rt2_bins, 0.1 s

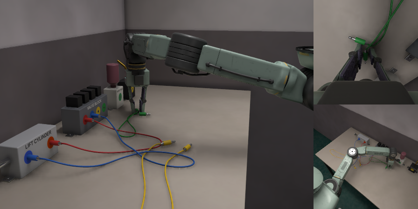R 797 -201 20, 0 0 -100, 88 48 0, 20. Base. Camera 408 936 380, 26 -93 -28, -96 -27 0

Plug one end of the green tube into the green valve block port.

0 128 128 128 128 128 128 213 128 128 128
